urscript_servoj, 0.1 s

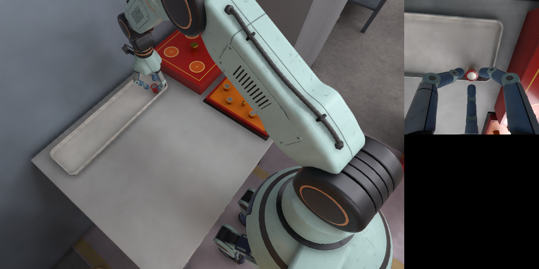R joints 11 52 74 2 46 104, 587 -115 828, 0 0 -100, -44 -90 -1, 34, tips 0 -25 147, 22 12 146, -22 12 147. Torso joints 285. Base. Camera 84 231 1514, 30 -37 -88, -79 -61 -1
servoj([0.1872, 0.9144, 1.2892, 0.0387, 0.8115, 1.8118])
rq_move(194)
set_thumb([0.000, -0.025, 0.147])
set_index([0.022, 0.012, 0.146])
set_middle([-0.022, 0.012, 0.147])
set_torso([0.285])
set_base([0.000, 0.000, 0.0000])

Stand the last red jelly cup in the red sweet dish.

servoj([0.1868, 0.9291, 1.2871, 0.0390, 0.7982, 1.8114])
rq_move(200)
set_thumb([0.000, -0.023, 0.146])
set_index([0.020, 0.011, 0.146])
set_middle([-0.018, 0.010, 0.145])
set_base([0.000, 0.000, -0.0001])
